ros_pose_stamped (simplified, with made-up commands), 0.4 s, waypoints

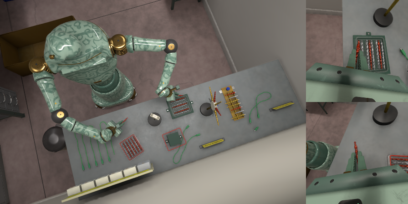R 496 89 78, -33 57 -75, 86 50 0, 7. L 422 542 85, 14 59 -79, 97 -23 1, 9. Base. Camera 670 263 1463, -18 6 -98, 30 95 1
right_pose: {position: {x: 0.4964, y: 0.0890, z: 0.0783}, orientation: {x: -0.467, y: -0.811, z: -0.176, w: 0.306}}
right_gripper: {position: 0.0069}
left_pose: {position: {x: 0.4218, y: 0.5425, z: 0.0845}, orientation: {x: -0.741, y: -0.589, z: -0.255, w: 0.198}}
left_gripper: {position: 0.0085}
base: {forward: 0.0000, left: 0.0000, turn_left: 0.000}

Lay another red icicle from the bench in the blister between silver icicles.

right_pose: {position: {x: 0.4968, y: 0.0886, z: 0.0777}, orientation: {x: -0.467, y: -0.811, z: -0.176, w: 0.306}}
right_gripper: {position: 0.0052}
left_pose: {position: {x: 0.4919, y: 0.5621, z: 0.0798}, orientation: {x: -0.678, y: -0.647, z: -0.256, w: 0.237}}
left_gripper: {position: 0.0066}
